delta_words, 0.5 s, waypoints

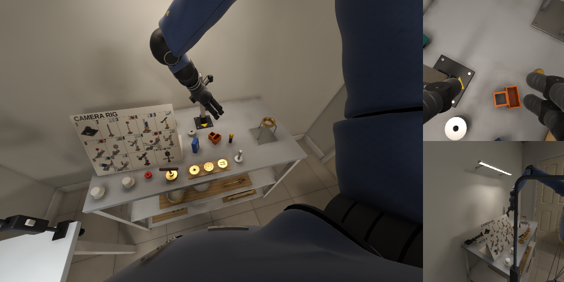R -1 460 567, 36 89 28, 63 -1 -78, 78, tips 0 -51 177, 15 50 178, -15 50 178. Base. Camera 658, 0 78 62, 100 0 0

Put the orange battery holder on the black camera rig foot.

R right 13 down 41 near 18 tipnear 8 cw 29 tipleft 19 open 1t500500500i500500500m500500500 B500500500
